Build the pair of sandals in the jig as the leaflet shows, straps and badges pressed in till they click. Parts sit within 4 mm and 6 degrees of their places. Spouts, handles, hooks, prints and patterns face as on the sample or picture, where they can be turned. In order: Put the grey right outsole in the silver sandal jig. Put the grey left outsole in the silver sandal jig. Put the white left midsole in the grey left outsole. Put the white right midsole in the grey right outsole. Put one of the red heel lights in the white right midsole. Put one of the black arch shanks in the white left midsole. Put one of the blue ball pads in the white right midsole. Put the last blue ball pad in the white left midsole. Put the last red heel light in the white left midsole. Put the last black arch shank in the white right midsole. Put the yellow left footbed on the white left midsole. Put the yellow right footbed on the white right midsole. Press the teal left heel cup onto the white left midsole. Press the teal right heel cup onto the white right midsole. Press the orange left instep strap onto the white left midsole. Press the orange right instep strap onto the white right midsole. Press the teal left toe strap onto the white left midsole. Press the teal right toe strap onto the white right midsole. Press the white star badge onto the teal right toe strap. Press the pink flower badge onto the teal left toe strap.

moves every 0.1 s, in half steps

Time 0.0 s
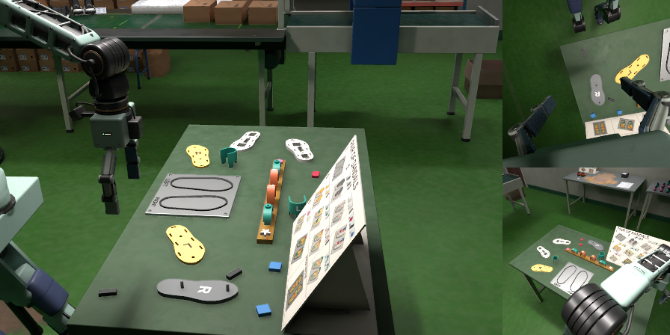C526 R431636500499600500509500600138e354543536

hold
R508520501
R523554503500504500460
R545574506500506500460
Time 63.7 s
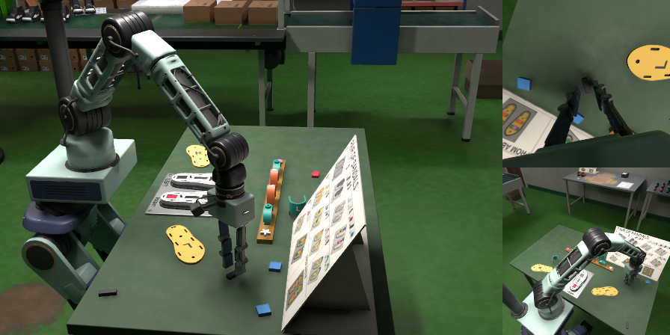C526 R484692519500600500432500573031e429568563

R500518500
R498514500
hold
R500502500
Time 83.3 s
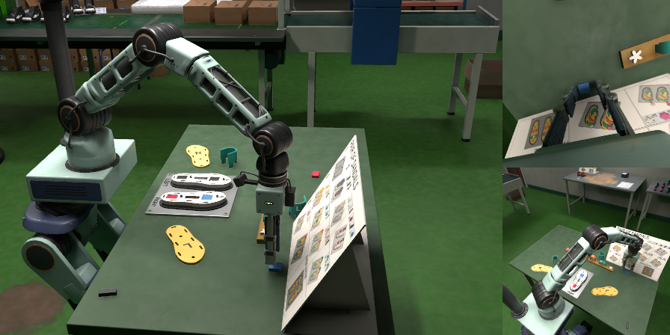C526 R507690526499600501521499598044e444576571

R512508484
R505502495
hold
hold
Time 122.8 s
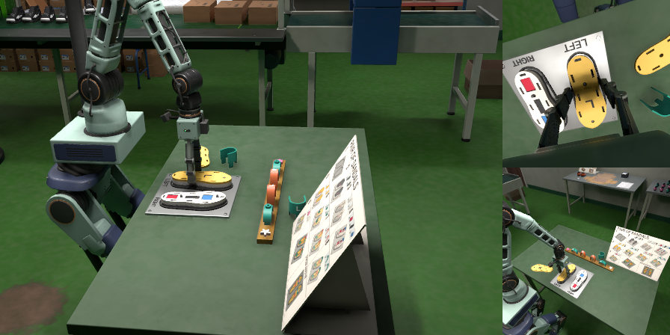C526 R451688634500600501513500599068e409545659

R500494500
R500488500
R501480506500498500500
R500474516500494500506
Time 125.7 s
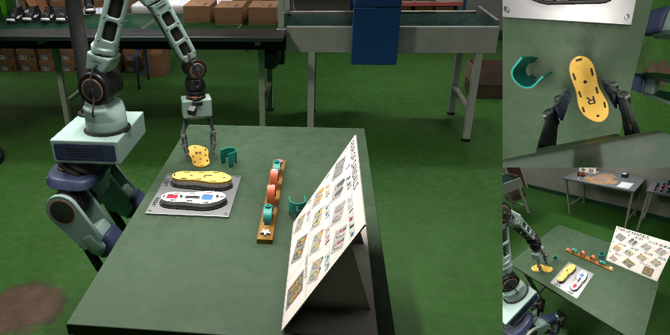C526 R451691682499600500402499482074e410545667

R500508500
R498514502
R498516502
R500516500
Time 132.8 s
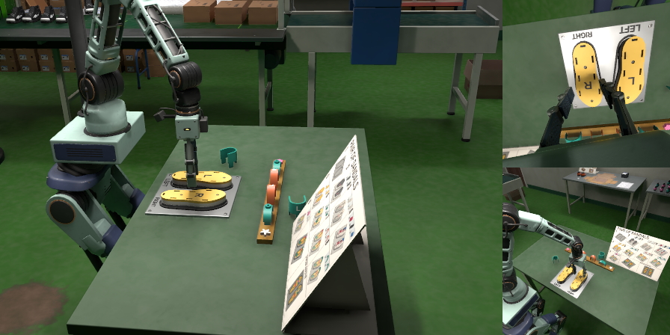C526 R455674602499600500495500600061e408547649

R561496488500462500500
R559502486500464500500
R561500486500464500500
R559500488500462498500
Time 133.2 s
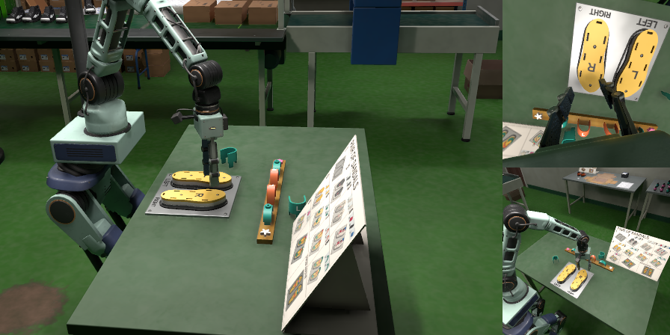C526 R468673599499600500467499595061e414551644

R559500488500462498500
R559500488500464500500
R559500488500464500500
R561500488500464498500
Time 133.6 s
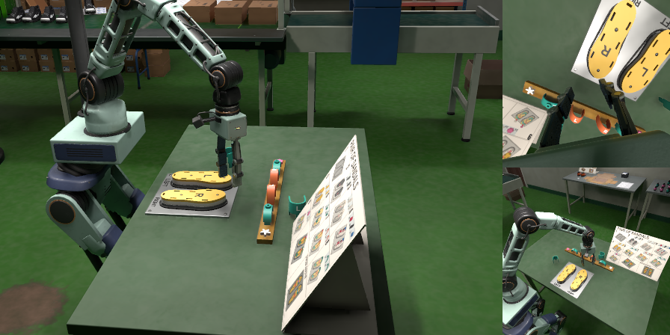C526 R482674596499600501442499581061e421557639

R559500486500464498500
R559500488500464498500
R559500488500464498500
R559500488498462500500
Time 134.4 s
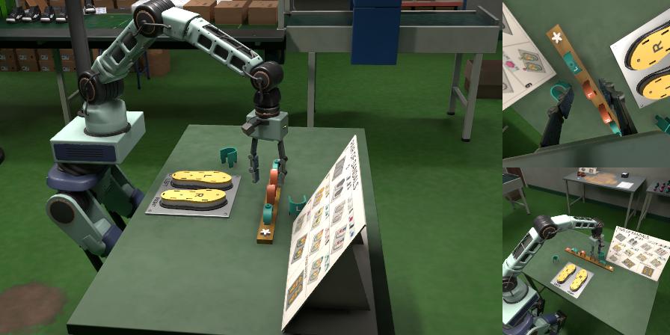C526 R508673590499600500407499537061e435573630

R559502490500464500500
R559510488500464498500
R557516487500464498500
R547526490500470498500
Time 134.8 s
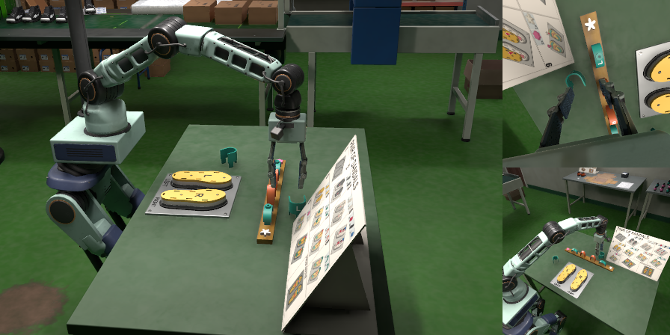C526 R520675587499600501401499510061e444586626

R537532493500478498500
R522526497500488498500
R510518499
hold
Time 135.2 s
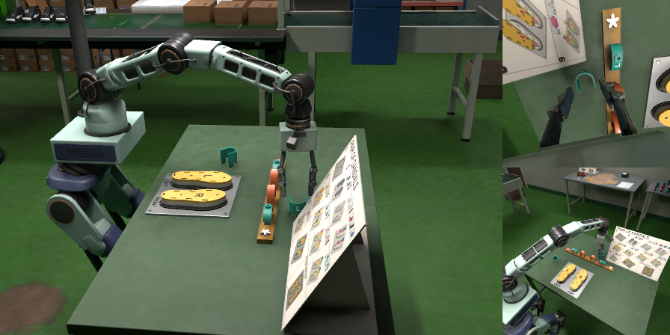C526 R526681587500600501400500499061e449595625

R500502498498500500500
hold
R500500500500500500500
hold
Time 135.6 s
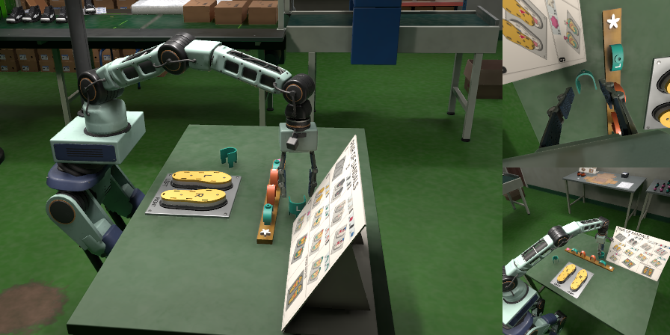C526 R526681586499600500400499499061e449595626

hold
R500514500
R500528500
R500538500500498500500
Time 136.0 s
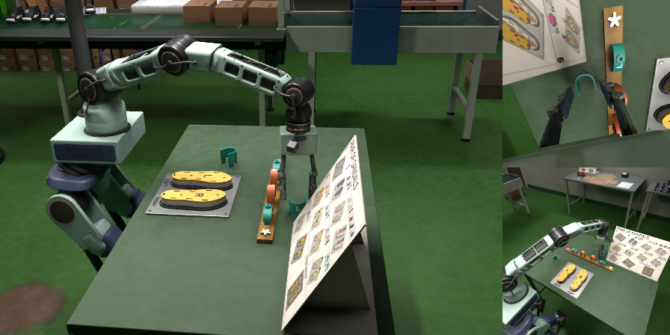C526 R526684586499600500400499499061e449596625

R500534500
R500524500
R500514500
R500506500
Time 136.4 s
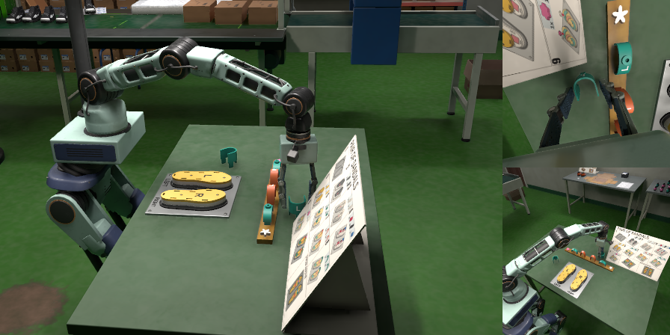C526 R526690586499600500400499498061e450598625

hold
R500500500500500500473
hold
hold
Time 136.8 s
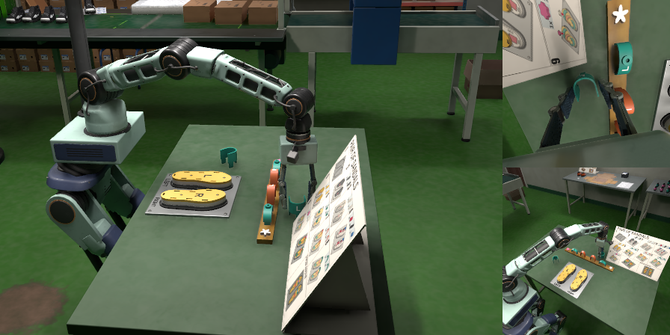C526 R526690586499600500400499498053e450598625

hold
hold
hold
hold
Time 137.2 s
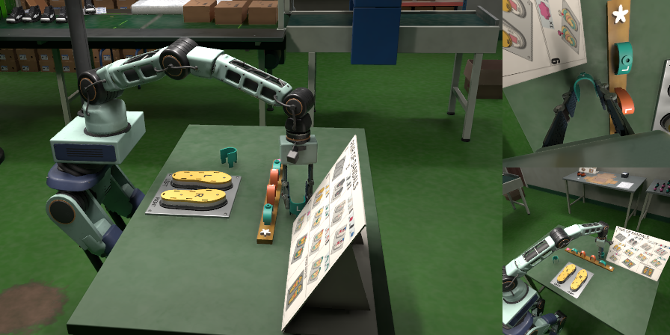C526 R526690586499600500400499498041e450598625

hold
hold
hold
R500488500
R498470500500502500500
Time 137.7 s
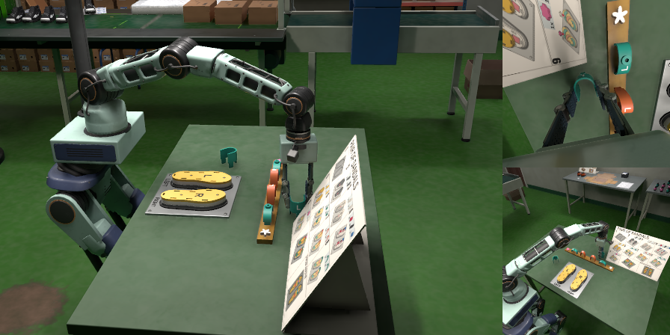C526 R526688586500600500400500499041e450598625

R491444505500506500500
R479428511500512500500
R464422521500520500500
R451428529500528500500
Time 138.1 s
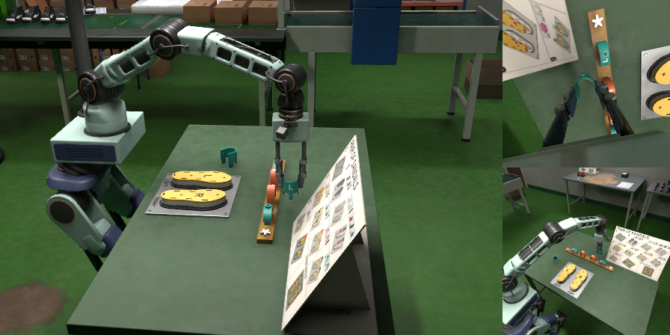C526 R520673590500600500401500511041e444585627

R442450534500532500500
R438472534502536502500
R440490534502536502500
R442498534502536502500
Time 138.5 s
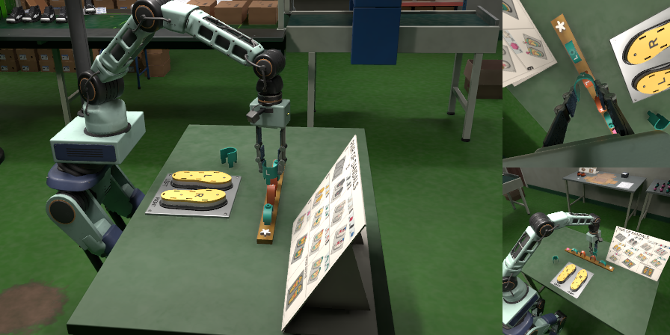C526 R507667598500600500407500537041e433568633

R440500534500536502500
R440500534500536502500
R440500536500534500500
R442500534500534500500
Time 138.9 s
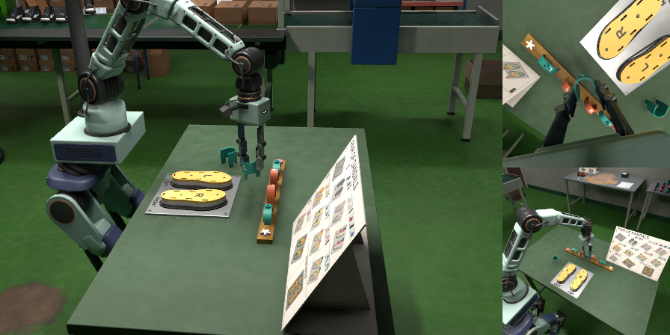C526 R494667605501600499420501561041e425558641

R440500534502536502500
R440500536502536502500
R440500536500536502500
R442500534500536500500
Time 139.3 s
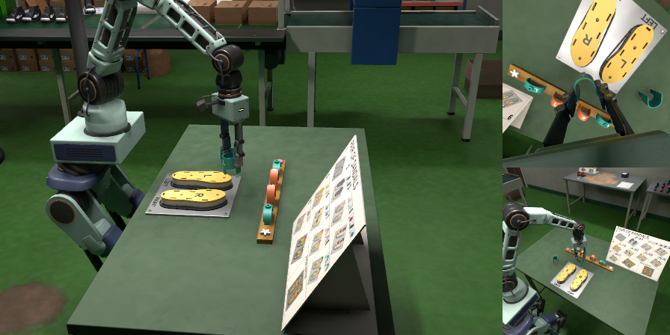C526 R480667613500600499441501580041e416551648

R442500534502534500500
R440500534502534502500
R440500534500534502500
R440500536500536502500
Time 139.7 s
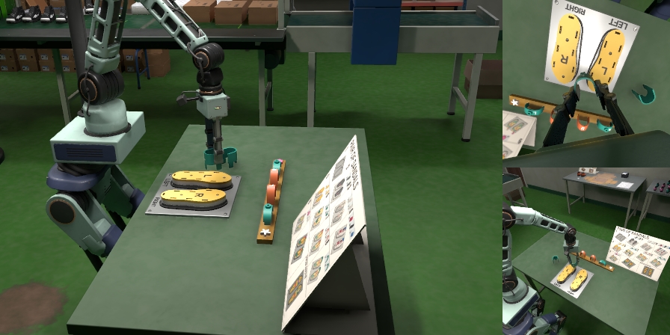C526 R467667621500600500464500593041e407545655

R440500534500536502500
R442502534502536502500
R442514534502534502500
R442526534500534500500
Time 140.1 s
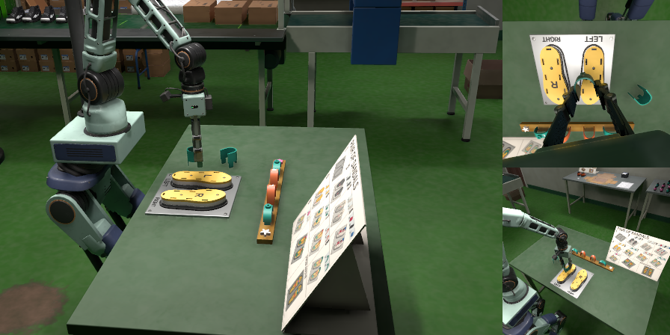C526 R454669629500600500491500600041e397542662

R444540534500534500500
R448546531500530502500
R462540521500522502500
R478526513500514500500
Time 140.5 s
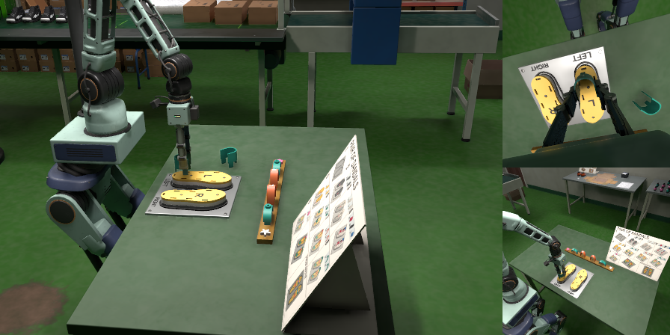C526 R444678635499600500511500599041e395541664

R489512506
R496502501502502500500
R500500500
hold
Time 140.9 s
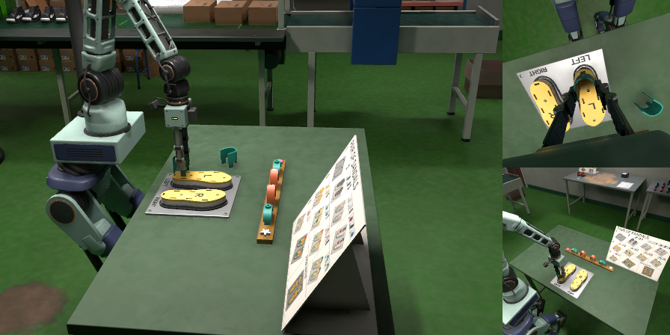C526 R443679635500600501513499599043e395541663

hold
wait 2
R500502500
R500504500
R500506500
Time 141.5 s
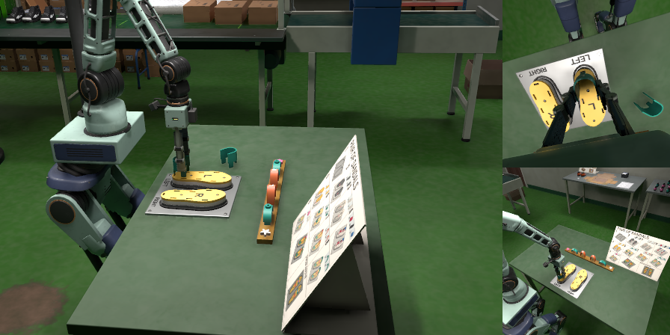C526 R443680635500600501513499599044e395541663

R500508500
R500514500
R500518498
R500520498
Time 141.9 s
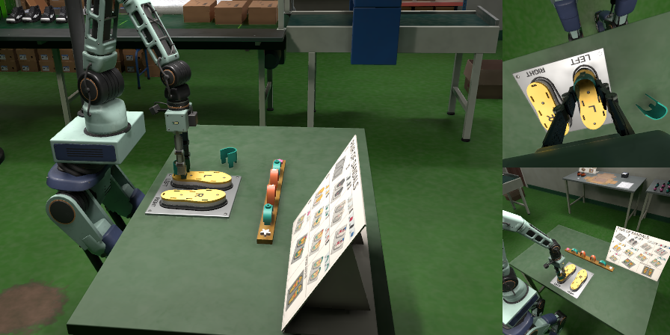C526 R443683635500600501513499599044e398542662

R500518500
R500512500
hold
R502504500
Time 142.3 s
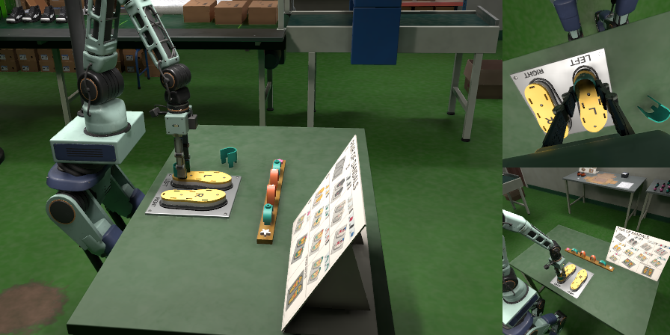C526 R443685635500600501513499599044e400542661

hold
hold
R502514500
R502524500
R502530500
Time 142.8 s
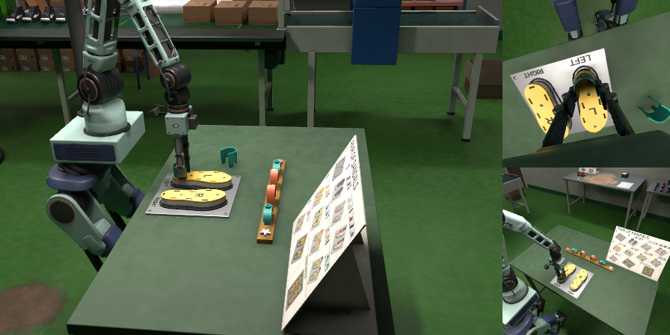C526 R443685635500600501513499599044e401543660

R502534500
R502536500
hold
hold
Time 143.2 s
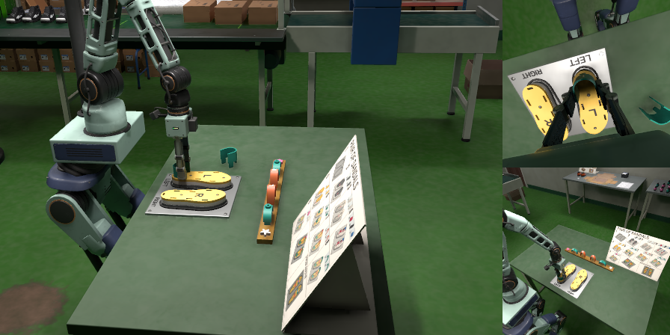C526 R443686635500600501513500599044e402543659

hold
R502510500
R502496500
R502494500
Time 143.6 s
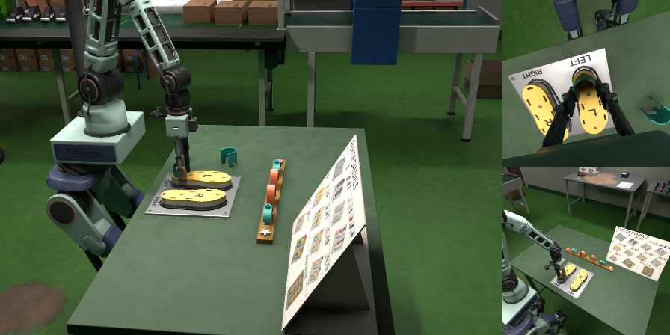C526 R443686635499600501513499599044e401543660

hold
hold
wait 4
R502500500
R502502500498500500510
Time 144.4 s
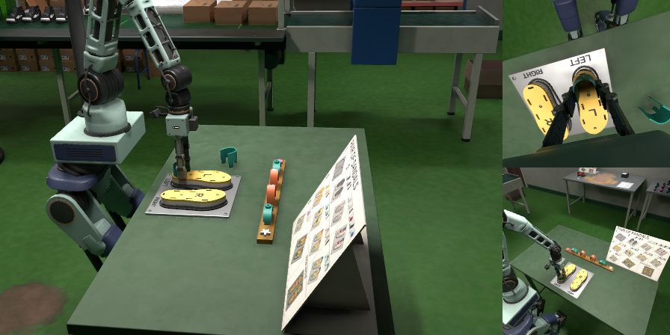C526 R443686635499600501513499599044e401543660

hold
R502502500
hold
hold
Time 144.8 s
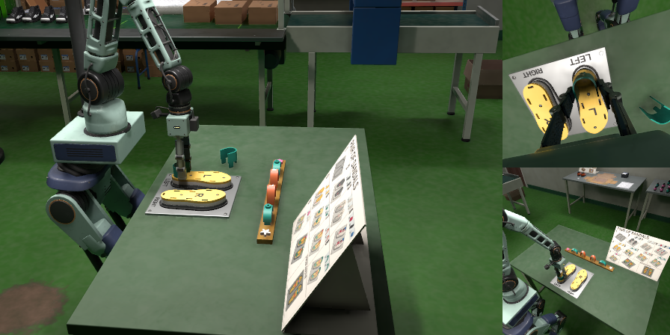C526 R444686635499600500513500599054e402543660

hold
R500490502
R500478502
R500462500
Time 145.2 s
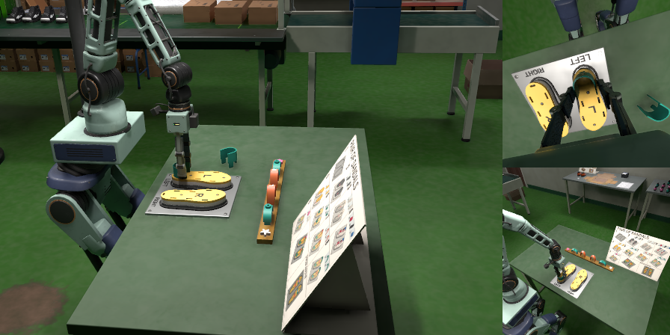C526 R444683635499600500513500599054e399542661

R500450500
R505452507502502500500
R516464518502508500507
R533482538500518500500
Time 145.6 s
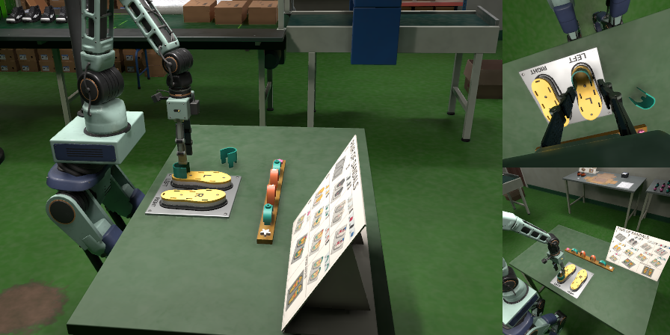C526 R446674638499600500518500598057e392540666

R552494556500526500500
R561500569500532500500
R566504572500534500500
R568510574500536500500
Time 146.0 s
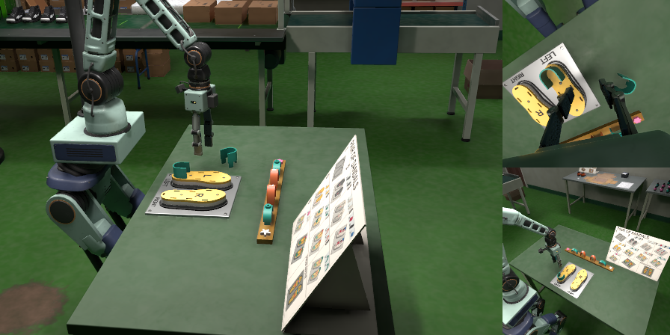C526 R460674652499600499540501591061e398541667

R568518574502536498500
R564526570502536498500
R556530561502536498500
R542524545502538498500
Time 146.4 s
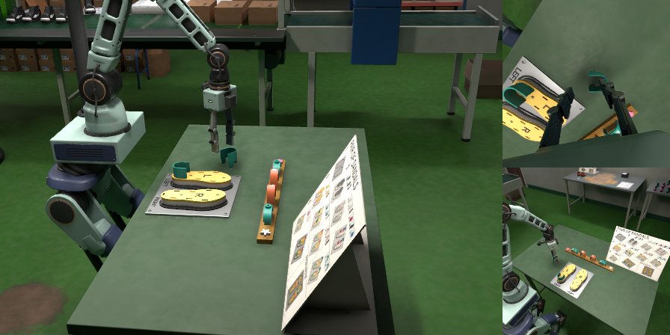C526 R473679667499600500564501577061e411545668

R526516529500542498500
R512508513500552498500
R504502503502566500500
R502500500502580500500
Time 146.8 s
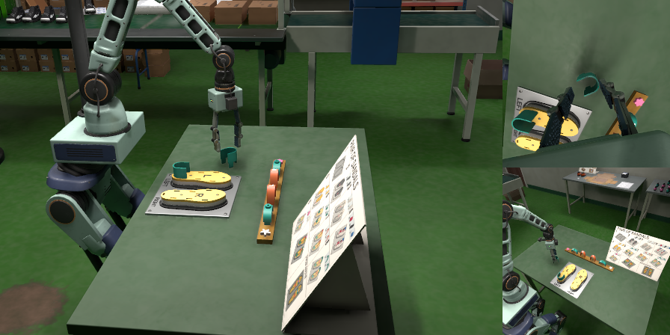C526 R476681669499600500591501541061e415547671

R500500500500590498500
R498500500500594498500
R498498500500594500500
R500500500500594500500
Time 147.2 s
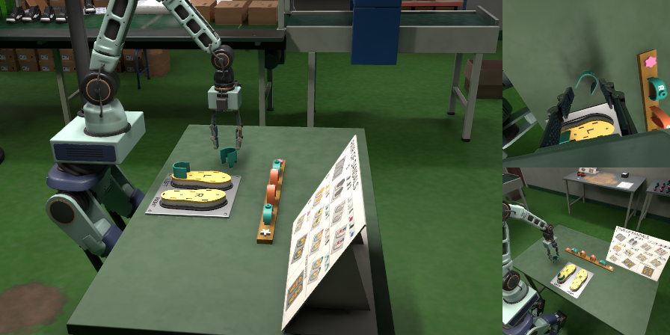C526 R475681669499600500596501472061e415547674

R502500500500594500500
R500500500500582500500
R500500500500564500500
R500500500500542500500
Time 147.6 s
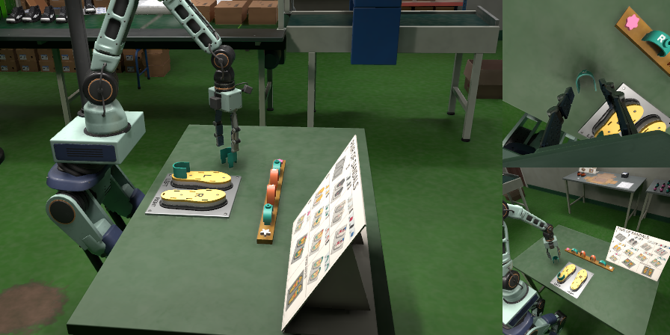C526 R475681669499600500566500425061e415547677

R500500500500524500500
R500500500500512500500
hold
hold
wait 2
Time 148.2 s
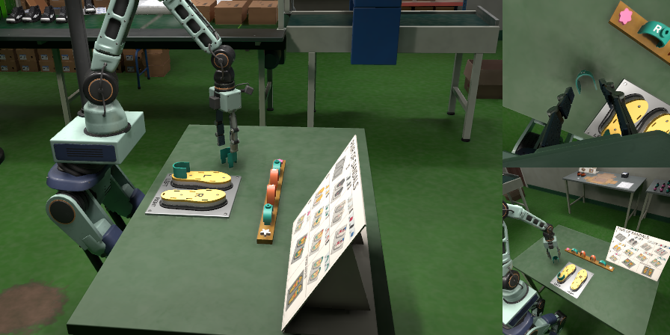C526 R475681669499600500560500420061e415547678

R500516500
R500530498
R498536498
R500532498
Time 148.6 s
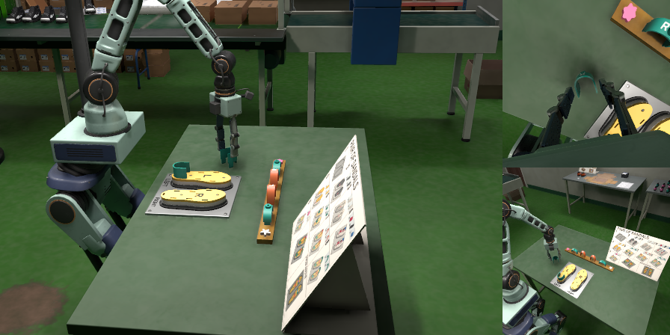C526 R475686669499600500560500420061e419549678

R500526500
R500514500
hold
R500500500
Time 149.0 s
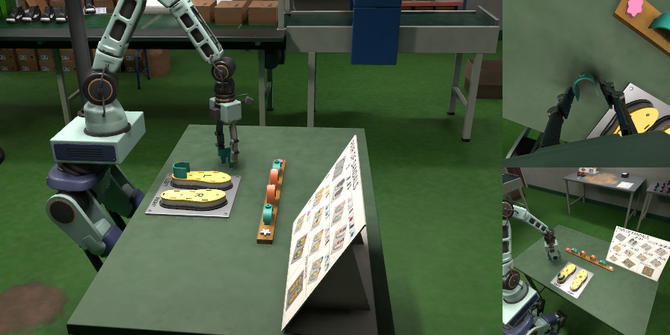C526 R475690669499600500560501420061e422550678

R502500500500498500472
hold
R500500500500500500500
hold
hold
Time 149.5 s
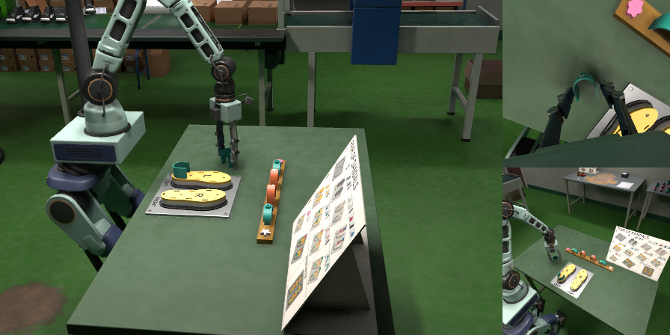C526 R475690669499600500560501420061e422550678

hold
hold
hold
hold
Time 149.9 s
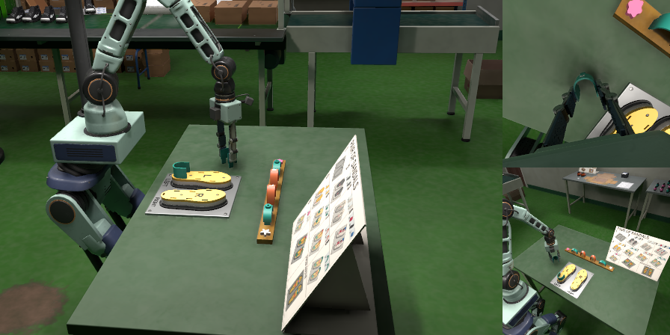C526 R475690669499600500560501420043e422550678

hold
hold
hold
R500488498
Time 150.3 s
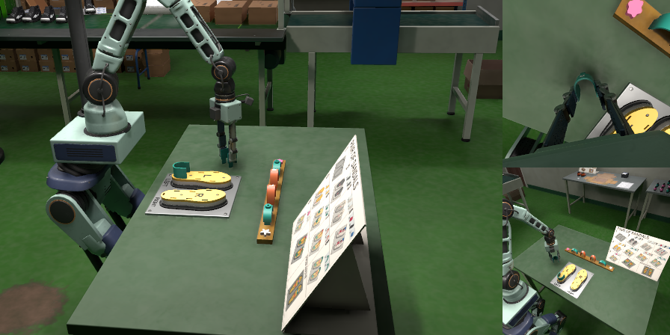C526 R475690669499600500560501420040e422550678

R495470495500498500500
R487446478500490500500
R476430459500484500500
R466428442500478500500
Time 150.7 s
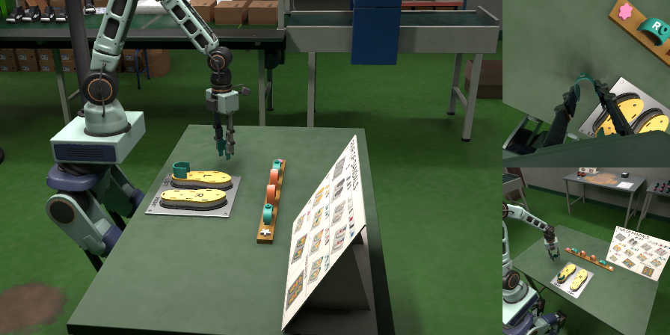C526 R473679664500600500565500424040e412545675

R461434431500472502500
R457452421500468502500
R454470413498466502500
R450488410498464500500
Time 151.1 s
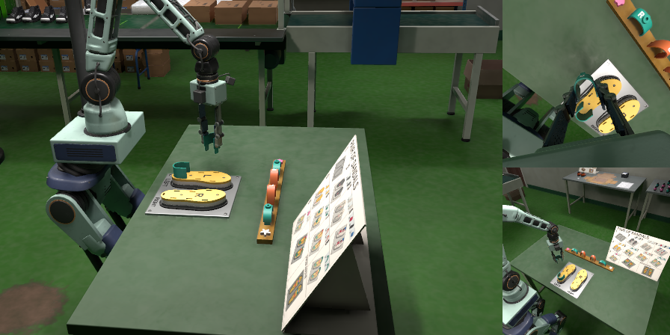C526 R463668647500600501581501442040e399542670

R450498410498464500500
R450502410498464500500
R450504408498462500500
R450514408498462502500
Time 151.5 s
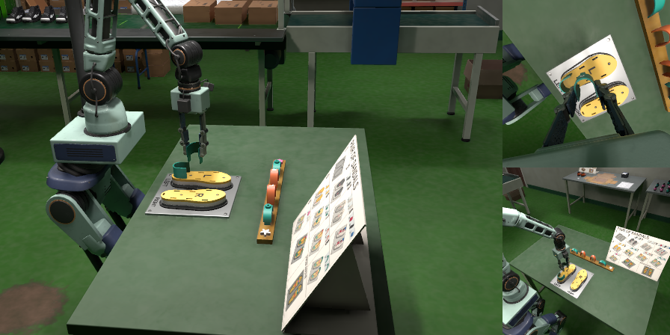C526 R452668627500600500594500467040e396541666

R452526411498464502500
R457540415498462500500
R460546425498462500500
R468540442498462500500
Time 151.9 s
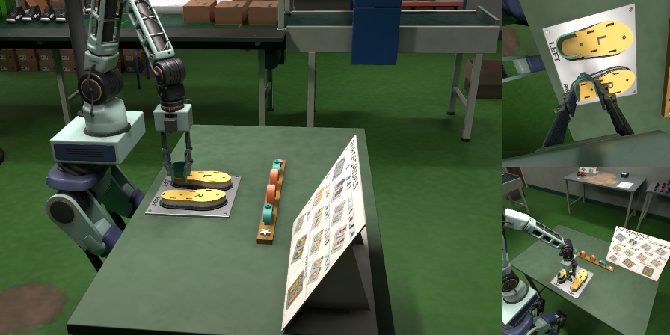C526 R442675609500600501600500494040e403544659

R481526464498460500500
R492512485498446500500
R497504496500432500500
R500500500500418500500
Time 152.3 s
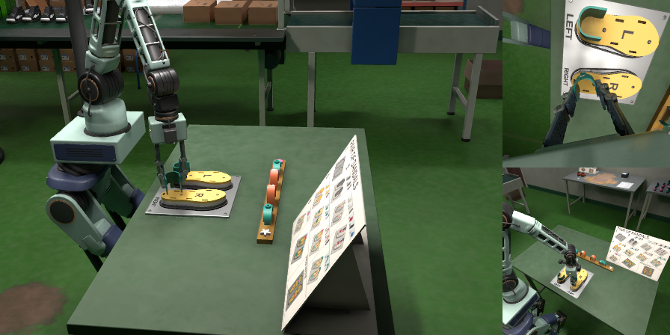C526 R439679604500600501594500534042e405545654

R500498500500410500500
R500500500500404500500
R500500500500408500500
R500500500500418500500
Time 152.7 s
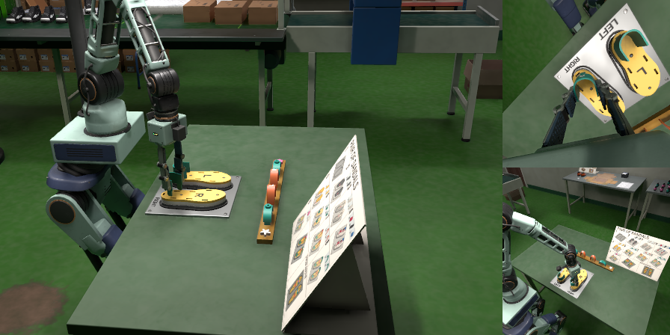C526 R439679604500600501550500587043e403545653

R500500500500434500500
R500500500500456500500
R500500500500474500500
R500500500500488500500
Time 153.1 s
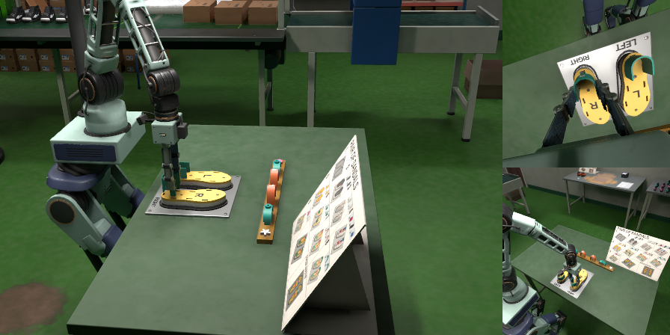C526 R439679604500600501515499599044e402545652

hold
hold
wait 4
R498502500
R498504500
